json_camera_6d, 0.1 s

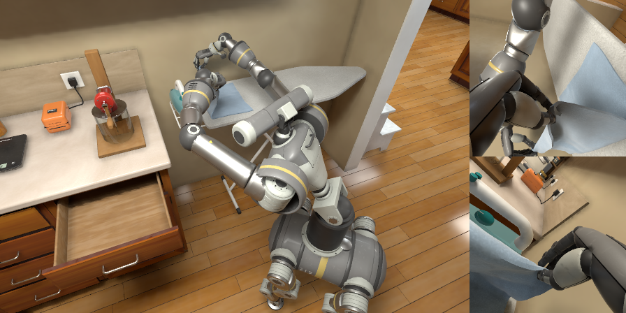R -189 -476 1517, -29 64 71, -94 -6 -33, 2, tips 11 33 104, 18 48 106, 3 47 106, -11 40 102, -23 42 92. L -87 -324 1341, -27 17 95, -82 47 -32, 0, tips 8 -35 104, 13 -48 105, 6 -37 54, -8 -36 48, -18 -35 44. Camera 1768, 0 -71 -71
{"right": {"position": [-0.189, -0.476, 1.517], "rotation": [0.165, 0.768, -0.619, -0.941, -0.065, -0.332], "gripper": 0.002, "thumb": [0.011, 0.033, 0.104], "index": [0.018, 0.048, 0.106], "middle": [0.003, 0.047, 0.106], "ring": [-0.011, 0.040, 0.102], "little": [-0.023, 0.042, 0.092]}, "left": {"position": [-0.087, -0.324, 1.341], "rotation": [0.505, 0.863, -0.010, -0.818, 0.475, -0.324], "gripper": 0.000, "thumb": [0.008, -0.035, 0.104], "index": [0.013, -0.048, 0.105], "middle": [0.006, -0.037, 0.054], "ring": [-0.008, -0.036, 0.048], "little": [-0.018, -0.035, 0.044]}}

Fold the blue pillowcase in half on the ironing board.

{"right": {"position": [-0.160, -0.462, 1.547], "rotation": [0.179, 0.749, -0.637, -0.946, -0.047, -0.321], "gripper": 0.000, "thumb": [0.014, 0.049, 0.098], "index": [0.017, 0.036, 0.101], "middle": [0.004, 0.041, 0.103], "ring": [-0.011, 0.040, 0.102], "little": [-0.023, 0.043, 0.092]}, "left": {"position": [-0.053, -0.309, 1.374], "rotation": [0.445, 0.895, -0.029, -0.860, 0.418, -0.294], "gripper": 0.000, "thumb": [0.013, -0.045, 0.101], "index": [0.015, -0.041, 0.103], "middle": [0.006, -0.037, 0.053], "ring": [-0.008, -0.036, 0.047], "little": [-0.018, -0.035, 0.043]}}
